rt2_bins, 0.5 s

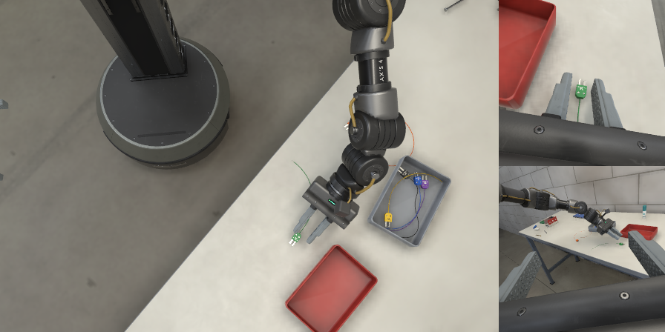R 450 -85 1195, 5 100 -7, 100 -5 0, 110. L 632 431 901, 60 -58 -56, -70 -72 0, 26. Camera 665 311 1855, -20 1 -98, 9 100 -1

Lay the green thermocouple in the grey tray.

0 128 128 128 128 128 128 0 130 119 109 128 128 130 186
